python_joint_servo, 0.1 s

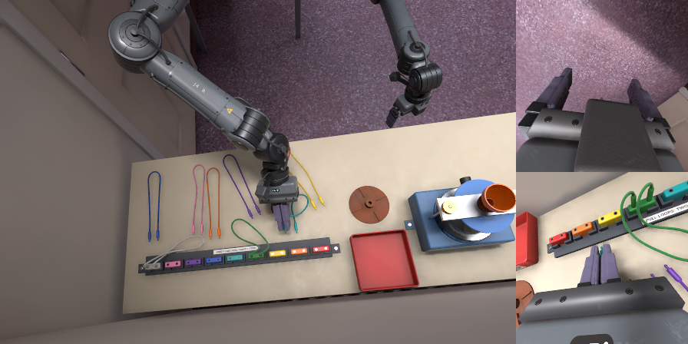R joints 88 60 -119 97 -24 -42 -38, 626 -412 818, 72 -24 -65, -44 -88 -17, 7. L joints 5 -1 -17 89 6 -93 12, 445 131 629, 0 0 -100, 0 -100 0, 94. Torso joints 341. Base. Camera 790 -454 1638, -37 5 -93, 43 89 -12
right.servo_j([1.535, 1.041, -2.072, 1.698, -0.416, -0.735, -0.663])
right.gripper.move(0.007)
left.servo_j([0.079, -0.019, -0.302, 1.547, 0.099, -1.629, 0.203])
left.gripper.move(0.094)
torso.move(0.341)
base.move(0.000, 0.000, 0.000)

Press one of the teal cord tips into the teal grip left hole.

right.servo_j([1.490, 1.104, -1.924, 1.714, -0.523, -0.710, -0.288])
right.gripper.move(0.000)
